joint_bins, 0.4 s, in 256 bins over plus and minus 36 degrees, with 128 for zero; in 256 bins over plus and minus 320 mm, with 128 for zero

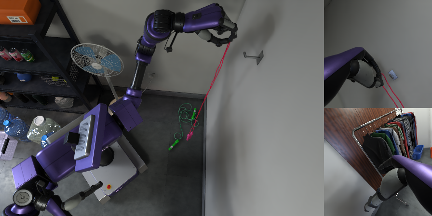R joints 125 33 -40 136 -102 102 -36, 530 -47 1234, 30 84 -45, 94 -35 -3, 168, tips 26 -19 216, 37 182 218, 7 183 219, -22 184 213, -49 181 180. L joints 65 133 13 91 79 -75 31, 354 886 1579, 56 57 -60, -42 -43 -80, 0, tips 30 -71 197, 33 -91 199, 11 -79 110, -18 -76 98, -39 -73 89. Torso joints 151. Camera 701 188 2328, -33 26 -91, 63 78 0

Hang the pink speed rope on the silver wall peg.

128 128 128 128 128 128 128 255 128 128 128 128 128 128 128 128 128 128 128 128 128 128 128 129 127 128 129 127 129 127 0 128 128 128 128 128 128 128 128 128 128 128 128 128 128 128 128
